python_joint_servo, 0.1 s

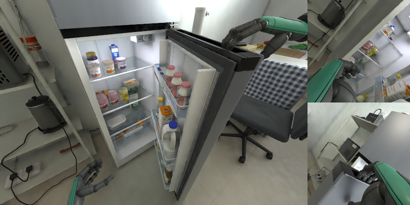R joints 134 70 -106 87 -15 68 112, 529 -222 505, 12 58 -81, 15 79 59, 55, tips 15 11 125, 20 79 125, 4 82 125, -12 83 122, -27 85 110. L joints -36 12 1 128 -37 -1 136, 402 191 126, 70 -69 -18, -67 -73 13, 76, tips 15 -2 124, 21 -92 126, 4 -93 125, -12 -93 121, -27 -90 109. Torso joints 157. Base. Head 0 24. Camera 199 0 609, 79 0 -61, 0 -100 0
right.servo_j([2.339, 1.222, -1.847, 1.526, -0.258, 1.185, 1.946])
right.gripper.move(0.055)
right.move_thumb(0.015, 0.011, 0.125)
right.move_index(0.020, 0.079, 0.125)
right.move_middle(0.004, 0.082, 0.125)
right.move_ring(-0.012, 0.083, 0.122)
right.move_little(-0.027, 0.085, 0.110)
left.servo_j([-0.633, 0.213, 0.014, 2.238, -0.653, -0.014, 2.373])
left.gripper.move(0.076)
left.move_thumb(0.015, -0.002, 0.124)
left.move_index(0.021, -0.092, 0.126)
left.move_middle(0.004, -0.093, 0.125)
left.move_ring(-0.012, -0.093, 0.121)
left.move_little(-0.027, -0.090, 0.109)
torso.move(0.157)
base.move(0.000, 0.000, 0.000)
head.move(0.001, 0.417)

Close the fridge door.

right.servo_j([2.348, 1.245, -1.872, 1.688, -0.220, 0.992, 1.953])
right.gripper.move(0.057)
right.move_index(0.021, 0.084, 0.125)
right.move_middle(0.004, 0.083, 0.125)
left.servo_j([-0.632, 0.213, 0.014, 2.236, -0.653, -0.013, 2.373])
left.move_thumb(0.015, -0.001, 0.124)
left.move_index(0.021, -0.093, 0.126)
left.move_middle(0.004, -0.093, 0.126)
left.move_little(-0.028, -0.094, 0.107)
